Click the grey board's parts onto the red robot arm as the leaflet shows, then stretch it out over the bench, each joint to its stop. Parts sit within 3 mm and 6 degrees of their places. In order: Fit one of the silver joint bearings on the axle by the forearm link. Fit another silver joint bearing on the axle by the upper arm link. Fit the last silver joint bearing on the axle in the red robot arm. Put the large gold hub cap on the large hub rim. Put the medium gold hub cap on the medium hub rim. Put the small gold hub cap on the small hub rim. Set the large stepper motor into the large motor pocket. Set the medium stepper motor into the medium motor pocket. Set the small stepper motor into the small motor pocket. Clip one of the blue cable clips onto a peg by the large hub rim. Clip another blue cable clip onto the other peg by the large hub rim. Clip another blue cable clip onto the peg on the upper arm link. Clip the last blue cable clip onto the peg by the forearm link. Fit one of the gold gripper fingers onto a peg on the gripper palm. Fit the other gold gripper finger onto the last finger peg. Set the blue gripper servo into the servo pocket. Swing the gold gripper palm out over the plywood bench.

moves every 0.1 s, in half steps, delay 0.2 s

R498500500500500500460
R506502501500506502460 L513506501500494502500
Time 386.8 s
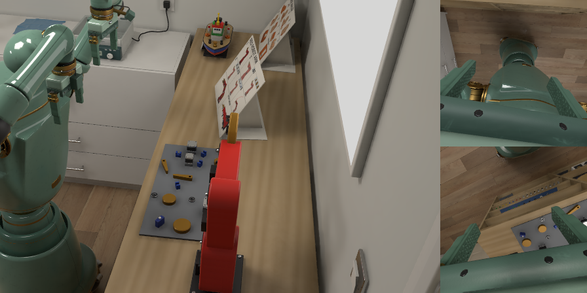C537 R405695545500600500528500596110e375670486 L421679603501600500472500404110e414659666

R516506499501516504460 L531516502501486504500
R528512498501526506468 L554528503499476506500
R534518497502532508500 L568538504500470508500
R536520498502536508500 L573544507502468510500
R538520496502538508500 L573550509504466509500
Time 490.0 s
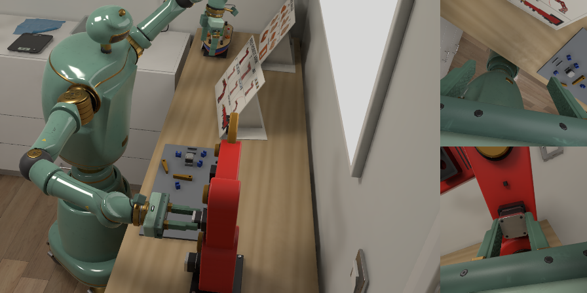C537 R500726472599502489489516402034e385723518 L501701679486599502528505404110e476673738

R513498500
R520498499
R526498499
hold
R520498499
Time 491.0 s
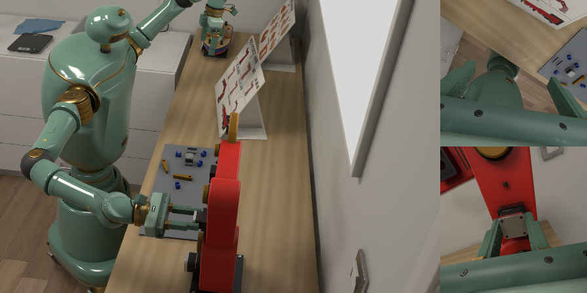C537 R500726472599501489489516402034e385723518 L501701679486599502528505404110e476673738

hold
hold
R494500505500498500510
R493500504500500500509
R493498504500500500500
hold
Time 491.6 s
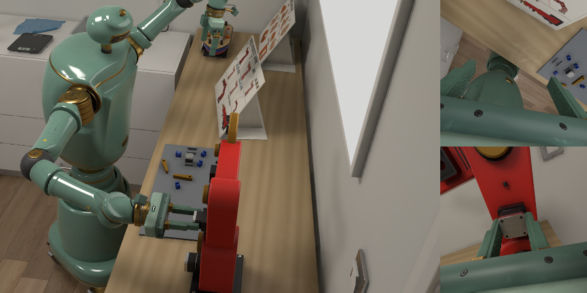C537 R500726472599501489489516402044e384723518 L501701679486599502528505404110e476673738

R496500501
R476500502
R455500512500500503500
R456508541499500517500
R471514570499498530500
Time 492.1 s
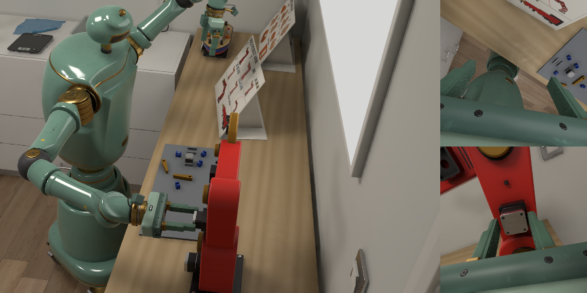C537 R496726473599502489489516402043e379723519 L501701679486599502528505404110e476673738

R484516588497498537500
R489518597497498537500
R491520606497498537500
R492520613499498538500
R493522614499498538500e500466506
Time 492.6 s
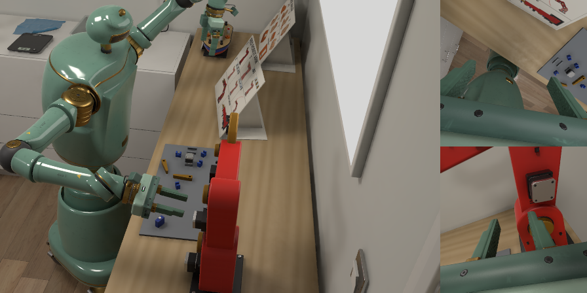C537 R490730492596527489486511402043e368714523 L501701679486599502528505404110e476673738

R492524613499498535500
R492524610499498533500
R492524610499496533500
R493524609499496533500
R495524610499496530500
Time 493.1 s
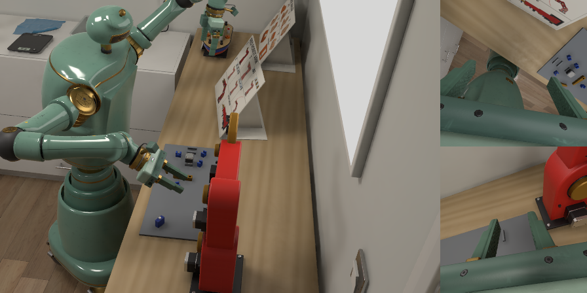C537 R488736521583555490485505401043e371710522 L501701679486599502528505404110e476673738

R495526607499498530500
R494526606502498530500e633610486
R496528606503496531500e642580502
R499526612501494531500
R500528613502496533500
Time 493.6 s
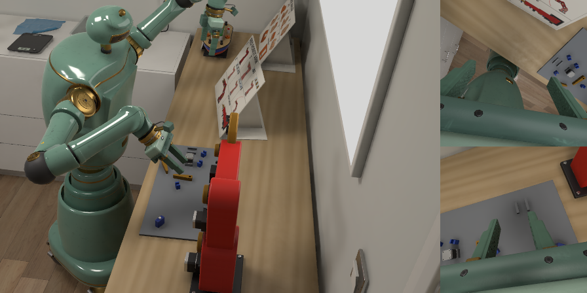C537 R487742549565575492486502401043e398730518 L501701679486599502528505404110e476673738

R500530613502496536500
R500534611502496536500e619472540
R502538609503496537500e606458543
R504540602504496539500e597460551
R506544595504496539500e591484556
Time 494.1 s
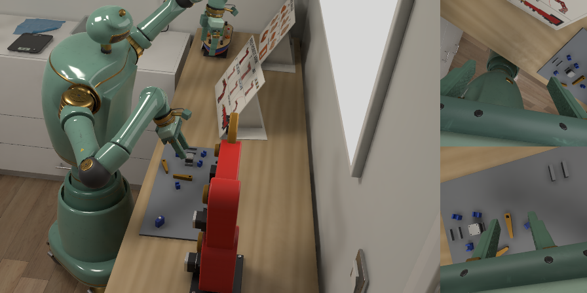C537 R487750579541591494489499401043e431728527 L501701679486599502528505404110e476673738

R508550583506498537500e579504561
R508554567506498537500e564520556
R508552543505498530500
R504546520504498523500
R501528507503500513500
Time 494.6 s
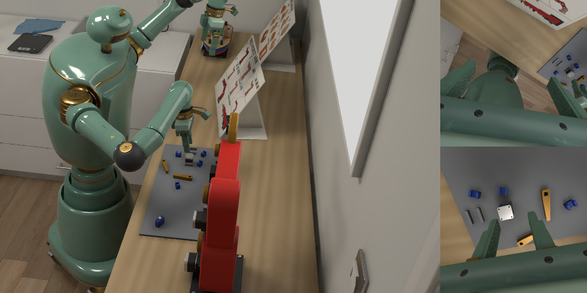C537 R489763600508600498492499400043e450728542 L501701679486599502528505404110e476673738

hold
hold
R499498498
hold
hold
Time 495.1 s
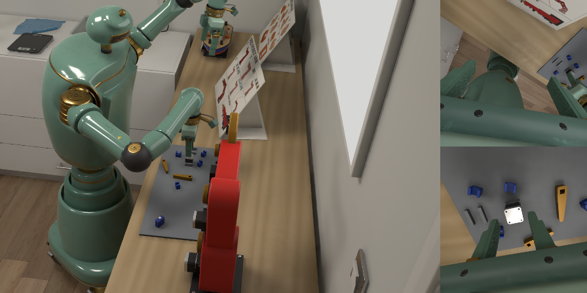C537 R489768602500600499492499400043e451730543 L501701679487599502528505404110e476673738

R499500498
R497498497
hold
hold
hold
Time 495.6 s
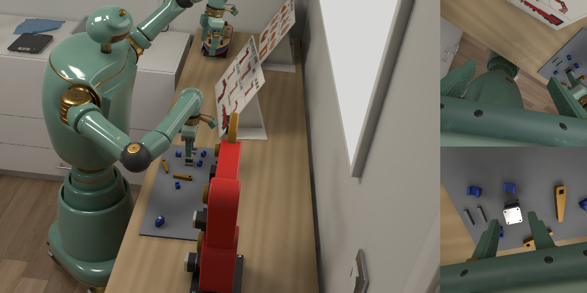C537 R489768601500600500492500400043e450730542 L501701679486599502528505404110e476673738

R501512502500500500493
R501526502
R501532502
R498530501
R498526501
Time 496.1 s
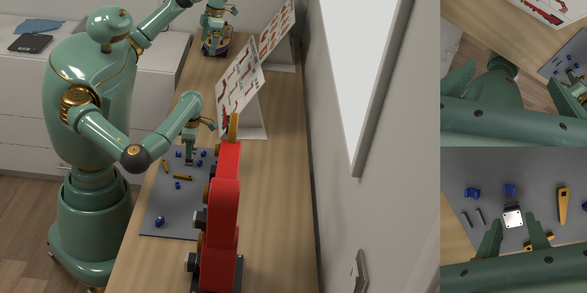C537 R489772601500600500492500400036e450733543 L501701679486599502528505404110e476673738

R498518501
R500510500
hold
hold
hold
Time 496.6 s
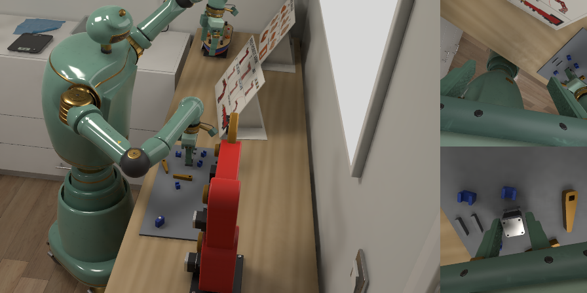C537 R489777601500600499492499400036e450736543 L501701679486599502528505404110e476673738

R498498501500500500464
hold
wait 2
R499486498
R499464498499500498500
R499438493499500490500
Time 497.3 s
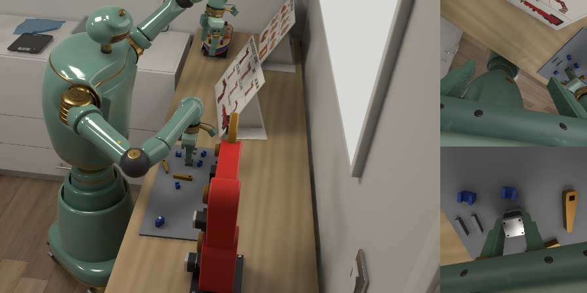C537 R489777601500600499492499400027e450735543 L501701679486599502528505404110e476673738

R498418483499498480500
R494410466498498470500
R488410447498498467500
R485416431498500464500
R485424421498500464500e418480444
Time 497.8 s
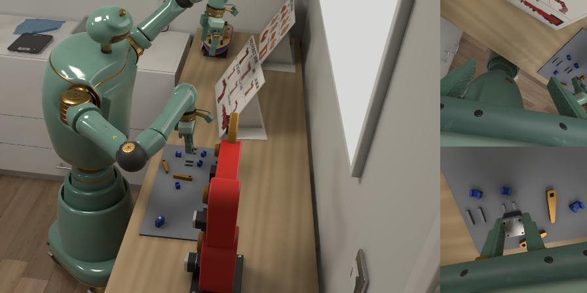C537 R489758596516599499493500400027e443724535 L501701679486599501528505404110e476673738

R485432415497498463500e406492446
R487436411497498463500e395498448
R486442407497500463500e388506456
R487444403497500463500e375506462
R489446401496500461500
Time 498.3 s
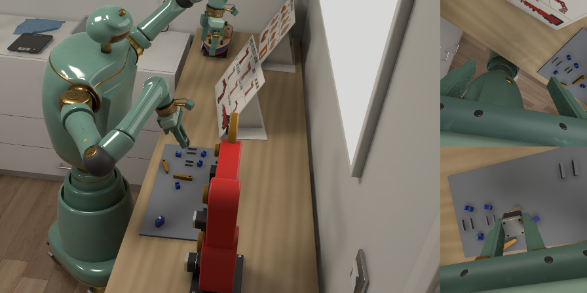C537 R486740575548588498494501400027e418722522 L501701679486599501528505404110e476673738

R489448401496500461500
R490450403497500463500
R492450402497498463500
R496450400499498462500
R498452399500498463500
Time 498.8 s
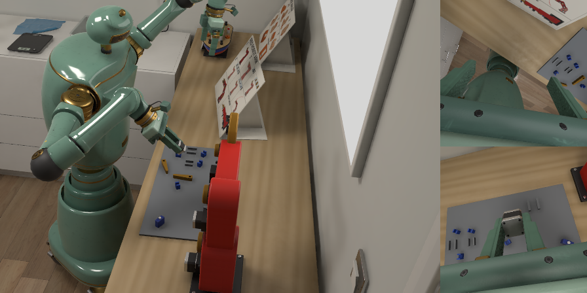C537 R483726548574567496495500400027e382719519 L501701679486599501528505404110e476673738

R499452398498500464500
R502452395498500464500
R506454394500500466500
R511454393498500467500
R516454396498500470500
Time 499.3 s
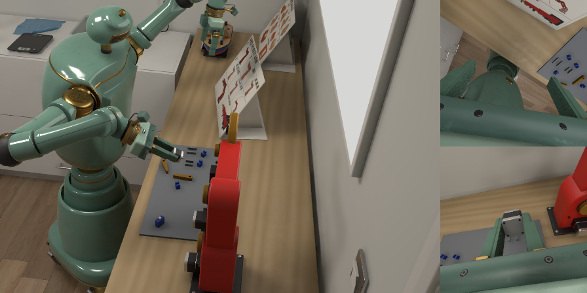C537 R483714521591541497496500400027e363715524 L501701679486599501528505404110e476673738

R524454400498500473500
R535456406499502474500
R547460414499502477500
R554468435499502480500
R554478459498500486500
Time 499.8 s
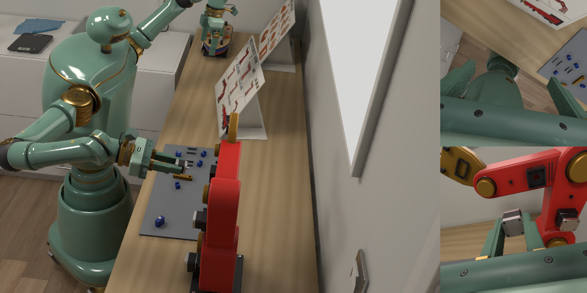C537 R490703495598517496496500400027e373719521 L501701679487599502528505404110e476673738

R541488480
R520494496500500497500
hold
hold
hold
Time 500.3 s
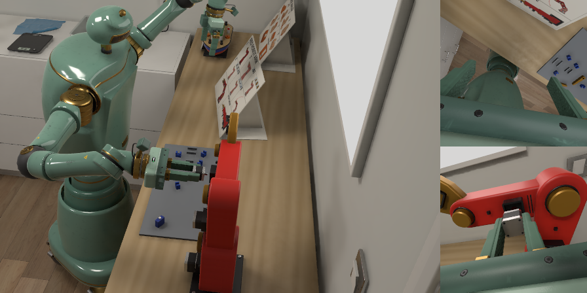C537 R499700487600509496496500400027e383720519 L501701679486599502528505404110e476673738

hold
hold
R500498503
hold
R500498503
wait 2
R507496499500500497500
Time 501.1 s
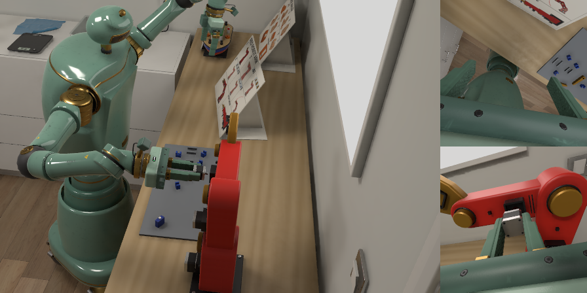C537 R500700487600509496496500400027e383720519 L501701679486599502528505404110e476673738

R516496497
R519496497
R511496498
R505494496
R499492493
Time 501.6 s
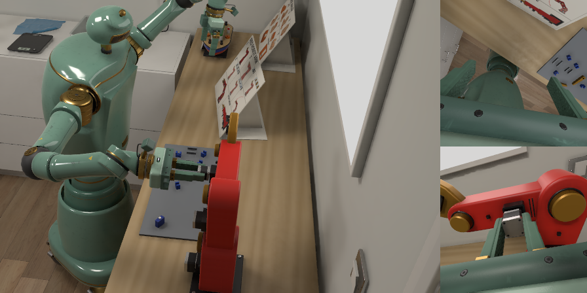C537 R503699487600508496496500400027e387721518 L501701679486599502528505404110e476673738

R500492494
R504494499500502497500
R506496500499508493500
R506498500498512489500
R501498502498510489500
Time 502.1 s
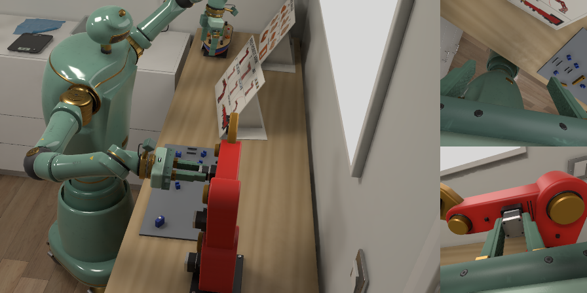C537 R504699486600507494494500400027e388721518 L501701679486599502528505404110e476673738

R500500503499508490500
hold
hold
R498498501
hold
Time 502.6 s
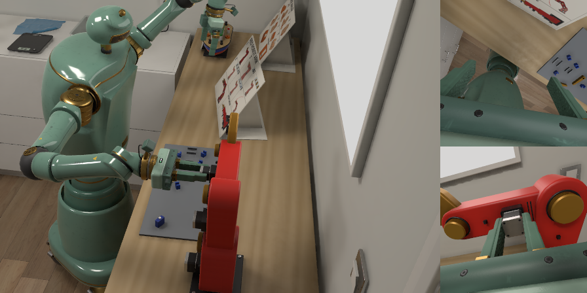C537 R504699486599500488488500401027e385721518 L501701679486599502528505404110e476673738

R498498501
hold
hold
R497498500
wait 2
R498498501
hold
R503498500
R508498501
R516498500
R523498499
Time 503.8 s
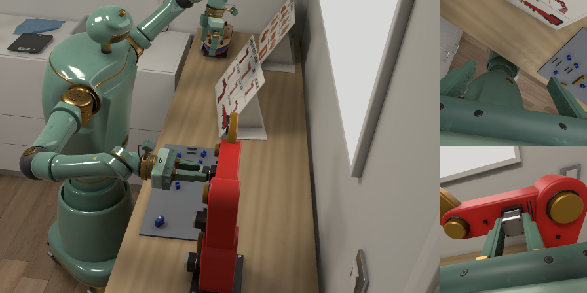C537 R504699486599501488488500401027e385721518 L501701679486599502528505404110e476673738

R524498498
hold
R516498497
R507498499
R500498500
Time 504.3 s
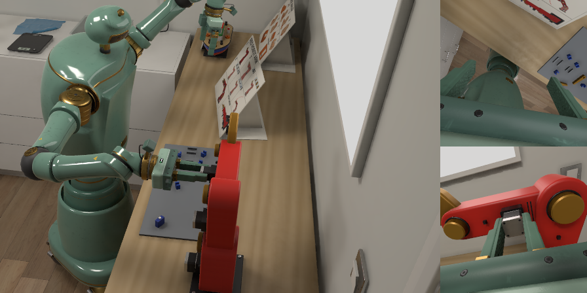C537 R504699486599501489489500401027e386721518 L500701679487599502527505404110e476673738

R494498502
R493498504
R493498504
hold
hold
